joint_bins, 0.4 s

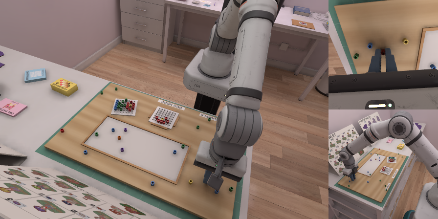R joints -13 40 88 0 52 10, 643 139 34, -1 0 -100, 7 -100 0, 9. Torso joints 410. Camera 944 99 528, -68 -26 -69, -43 90 8

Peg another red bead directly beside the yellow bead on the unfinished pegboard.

128 122 125 128 136 128 14 128
